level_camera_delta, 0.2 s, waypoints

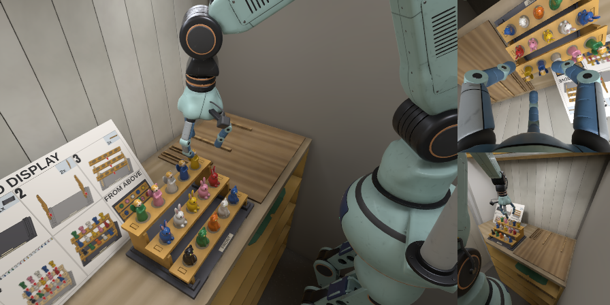R -70 370 507, -9 99 7, -99 -8 -7, 68, tips 0 -42 147, 36 20 147, -36 21 147. Base. Camera 643, 0 62 78, 100 0 0

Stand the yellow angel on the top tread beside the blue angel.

R511483466495529497502t500499500i501501500m498501500 B500500500
